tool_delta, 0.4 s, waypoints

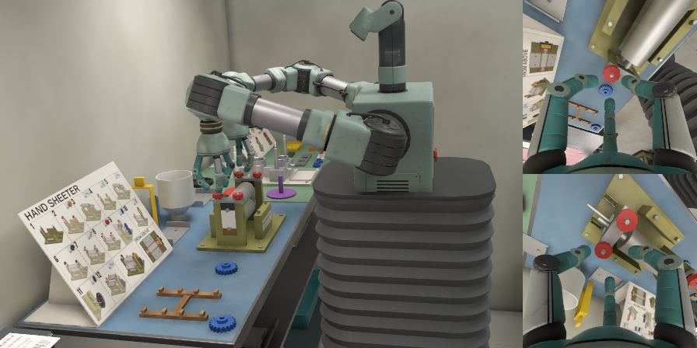R -109 479 1746, -2 100 1, -15 0 -99, 62, tips 0 -40 147, 33 19 147, -33 19 147. L -156 477 1553, 0 100 0, 71 0 71, 39, tips 0 28 146, 24 -14 146, -24 -14 147. Base. Camera 669, -2 28 96, 100 7 0

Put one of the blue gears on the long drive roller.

R502643480512482452512t500494500i506503501m494503500 L381401454500500500500t500500500i500500500m500500500 B500500500
